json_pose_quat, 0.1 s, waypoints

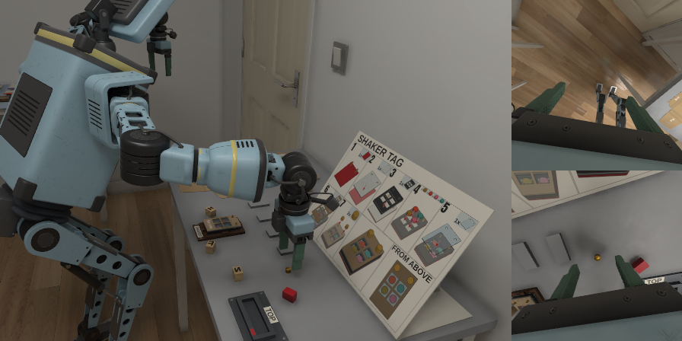R 175 -762 51, 1 1 -100, -41 -91 -2, 66. L 467 242 256, 0 0 -100, 0 -100 0, 110. Base. Camera -419 -1244 622, 63 64 -43, 73 -69 4
{"right": {"position": [0.175, -0.762, 0.051], "rotation": [0.006, -0.977, 0.211, -0.006], "gripper": 0.066}, "left": {"position": [0.467, 0.242, 0.256], "rotation": [0.000, 1.000, 0.001, 0.000], "gripper": 0.110}, "base": [0.000, 0.000, 0.000]}

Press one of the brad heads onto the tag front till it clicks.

{"right": {"position": [0.175, -0.763, 0.048], "rotation": [0.004, -0.977, 0.211, -0.006]}, "left": {"position": [0.467, 0.243, 0.256]}}
